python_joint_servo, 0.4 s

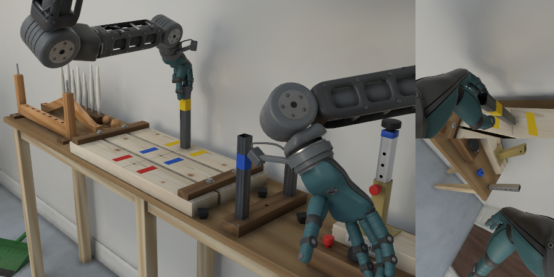R joints 0 44 -121 121 13 -104 154, -235 -245 197, -77 -11 -64, 45 -79 -41, 96, tips 15 -12 123, 21 106 124, 4 106 125, -13 107 122. L joints 10 29 -27 98 13 -60 32, 538 232 216, -1 -1 -100, -100 0 1, 43, tips 15 -18 124, 24 -76 126, 7 -76 125, -10 -40 66. Torso joints 611. Base. Camera -816 -217 565, 91 25 -33, 27 -96 1
right.servo_j([-0.004, 0.766, -2.109, 2.107, 0.235, -1.814, 2.688])
right.gripper.move(0.096)
right.move_thumb(0.015, -0.012, 0.123)
right.move_index(0.021, 0.106, 0.124)
right.move_middle(0.004, 0.106, 0.125)
right.move_ring(-0.013, 0.107, 0.122)
left.servo_j([0.166, 0.514, -0.470, 1.706, 0.221, -1.054, 0.556])
left.gripper.move(0.043)
left.move_thumb(0.015, -0.018, 0.124)
left.move_index(0.024, -0.076, 0.126)
left.move_middle(0.007, -0.076, 0.125)
left.move_ring(-0.010, -0.040, 0.066)
torso.move(0.611)
base.move(0.000, 0.000, 0.000)

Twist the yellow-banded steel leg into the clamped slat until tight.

right.servo_j([-0.004, 0.764, -2.108, 2.105, 0.235, -1.813, 2.688])
left.servo_j([0.226, 0.208, -0.459, 1.585, -0.337, -1.562, 1.348])
left.gripper.move(0.020)
left.move_thumb(0.015, -0.029, 0.124)
left.move_index(0.024, -0.063, 0.126)
left.move_middle(0.007, -0.064, 0.125)
left.move_ring(-0.010, -0.039, 0.066)
